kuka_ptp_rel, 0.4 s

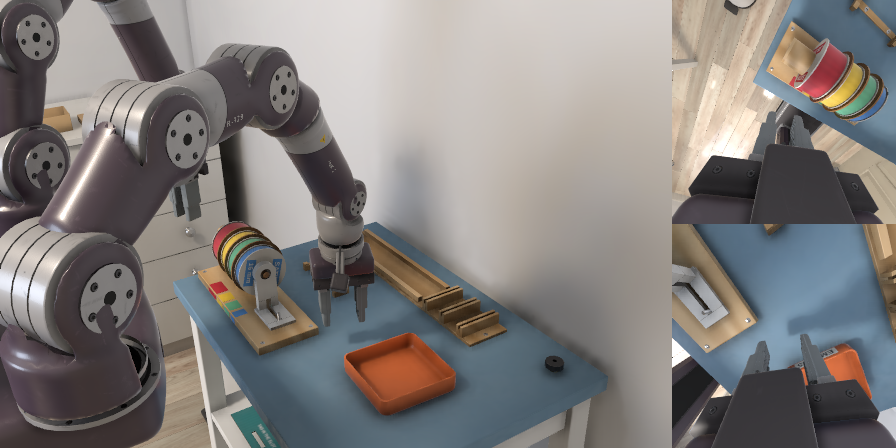R joints -30 51 25 71 10 28 -48, 473 70 60, 5 12 -99, 94 -35 0, 46. L joints 33 12 29 115 1 24 -13, 319 358 178, 0 0 -100, 36 -93 0, 23. Torso joints 740. Base. Camera 30 -762 681, 42 80 -44, 87 -49 -5

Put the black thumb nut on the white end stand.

R: PTP_REL {A1 11.31, A2 1.08, A3 0.43, A4 -2.74, A5 8.76, A6 -4.22, A7 -1.43}
L: PTP_REL {A1 0.07, A2 0.02, A3 0.00, A4 -0.02, A5 0.04, A6 0.00, A7 -0.11}
